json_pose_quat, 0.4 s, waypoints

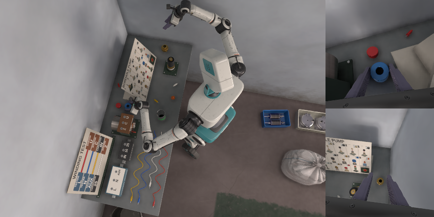R 630 -215 401, 44 23 -87, 46 -89 0, 42. L 553 347 24, 59 22 -78, 35 -94 0, 57. Base. Camera -99 541 1912, 22 -18 -96, -75 -66 -4
{"right": {"position": [0.630, -0.215, 0.401], "rotation": [0.060, -0.939, -0.227, -0.250], "gripper": 0.042}, "left": {"position": [0.553, 0.347, 0.024], "rotation": [0.060, -0.927, -0.166, -0.329], "gripper": 0.057}, "base": [0.000, 0.000, 0.000]}

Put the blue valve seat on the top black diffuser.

{"left": {"position": [0.553, 0.347, 0.029], "gripper": 0.048}}
